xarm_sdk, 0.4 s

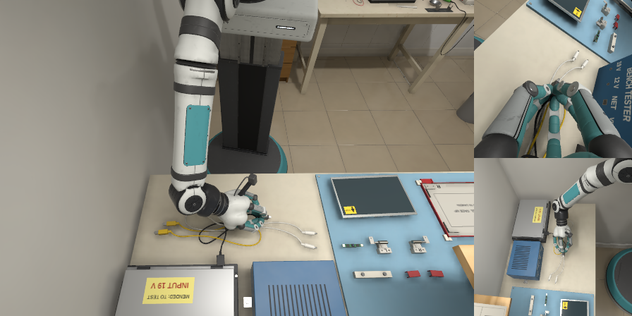R 625 146 867, -21 67 -72, 95 -5 -32, 9, tips 0 -12 146, 11 -4 146, 8 10 146, -5 12 147, -12 -6 147. Base. Camera 878 130 1525, -55 -11 -82, -20 98 0
arm.set_servo_cartesian([625.1, 146.5, 867.1, -156.1, -38.4, 71.7])
arm.set_gripper_position(50)
arm.move_thumb(0.0, -12.0, 146.0)
arm.move_index(10.9, -3.7, 145.5)
arm.move_middle(7.7, 9.8, 145.9)
arm.move_ring(-5.4, 12.4, 146.7)
arm.move_little(-12.2, -6.2, 147.2)
base.move(0.0, 0.0, 0.0)

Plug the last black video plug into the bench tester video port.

arm.set_servo_cartesian([640.6, 146.8, 867.2, -142.1, -32.6, 33.2])
arm.set_gripper_position(0)
arm.move_thumb(0.0, -3.9, 142.0)
arm.move_index(0.9, -0.7, 139.5)
arm.move_middle(0.7, 0.8, 139.9)
arm.move_ring(-0.3, 0.4, 139.7)
arm.move_little(0.9, 0.9, 139.1)
base.move(-0.1, 0.1, 0.0)
